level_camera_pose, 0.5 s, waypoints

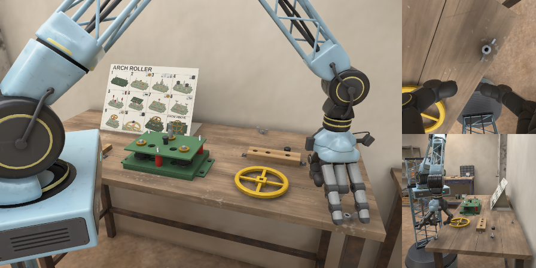R 311 442 636, 0 100 0, 8 0 -100, 35, tips 0 -31 158, 30 124 157, 0 28 160, -30 125 157. Base. Camera 510, 0 40 92, 100 1 0
R578611409500600500508500400035t500500500i500500500m500500500r500500500 B500500500

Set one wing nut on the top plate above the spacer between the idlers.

R591616401501600500490500401035m500500501
